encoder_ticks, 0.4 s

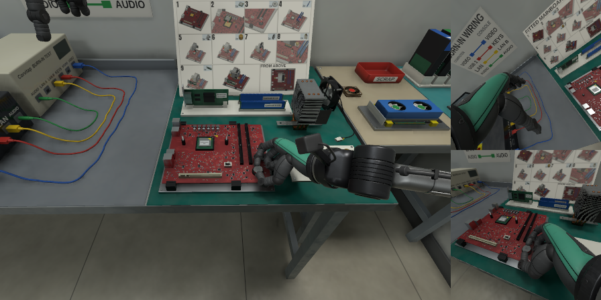R joints 94 68 -101 129 36 -31 99, 490 -75 22, 3 62 -78, 100 2 6, 6, tips 19 32 106, 18 63 108, 7 44 66, -10 42 59, -22 40 53. L joints 109 52 -59 98 72 -98 40, 571 233 299, 0 0 -100, -100 0 0, 96, tips 15 12 123, 21 -106 124, 4 -106 125, -12 -107 122, -28 -104 102. Torso joints 161. Base. Camera 190 -2 402, 70 -2 -72, -2 -100 1
3119,2821,896,3513,2452,1693,3177,6,19,32,106,18,63,108,7,44,66,-10,42,59,-22,40,53,3288,2639,1380,3166,2867,934,2502,96,15,12,123,21,-106,124,4,-106,125,-12,-107,122,-28,-104,102,161,0,0,2048

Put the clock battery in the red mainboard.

3106,2815,895,3504,2438,1697,3184,3,18,34,106,19,60,106,7,44,67,-10,42,59,-21,40,53,3288,2637,1380,3163,2867,935,2500,96,15,12,123,21,-106,124,4,-106,125,-13,-107,122,-28,-104,102,161,0,0,2048
